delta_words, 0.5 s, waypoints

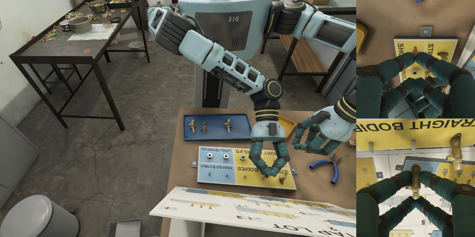R 216 489 243, -7 53 -84, 99 -4 -11, 5, tips 19 -10 130, 19 11 131, -19 5 130, -19 -5 130. L 318 458 299, -27 96 3, -11 0 -99, 0, tips 19 7 131, 19 -8 131, -19 -6 130, -19 5 130. Base. Camera 567, -4 74 67, 100 6 0

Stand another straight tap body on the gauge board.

R right 1 down 13 tipaway 0 close 5t500522488i499463473m500469477r500531477 L left 1 down 1 away 1 tipleft 1 open 1t500492497i500515493m500512494r500487494 B500500500
